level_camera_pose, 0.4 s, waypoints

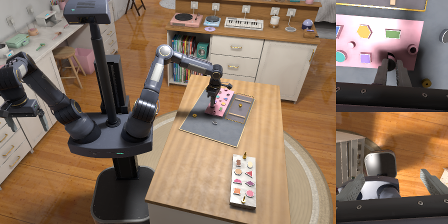R -535 699 739, 0 100 0, -100 0 -2, 110. L 262 1035 1302, 0 100 0, -44 0 -90, 15. Base. Camera 1983, -1 65 76, 100 1 0
R366675435500600500400500498110 L565759576500600500456500410015 B500500500

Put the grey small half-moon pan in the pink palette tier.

L565759576500600500457500410000
